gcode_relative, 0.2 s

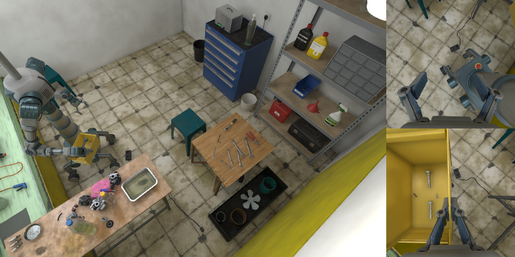R 210 -330 706, 17 43 -89, 90 -44 -5, 2. L 186 123 713, 40 -28 -87, -59 -80 -1, 96. Base. Camera 784 -1352 2302, 17 51 -84, 95 -30 0

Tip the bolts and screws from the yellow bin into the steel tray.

T1 G91 G1 X-0.1 Y-1.2 Z-0.6 A0.2 B0.0 C0.0 S0.0
T2 G91 G1 X-0.1 Y-1.3 Z0.2 A0.1 B0.0 C0.0 S96.0
M100 (base) 7.0 -50.9 0.6
